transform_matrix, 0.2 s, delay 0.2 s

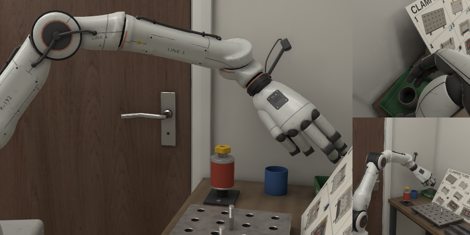R 868 52 133, 65 21 -73, 13 -98 -17, 72, tips 21 19 177, 34 113 178, 9 113 178, -14 57 94, -30 55 85. Camera 457 -957 388, 6 98 -18, 100 -6 -1
matrix: 0.745 0.130 0.654 0.868 -0.016 -0.977 0.213 0.052 0.666 -0.169 -0.726 0.133; gripper: 0.072; thumb: 0.021 0.019 0.177; index: 0.034 0.113 0.178; middle: 0.009 0.113 0.178; ring: -0.014 0.057 0.094; little: -0.030 0.055 0.085

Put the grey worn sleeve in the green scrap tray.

matrix: 0.691 0.132 0.711 0.818 0.044 -0.989 0.142 0.028 0.721 -0.067 -0.689 0.183; index: 0.034 0.112 0.178
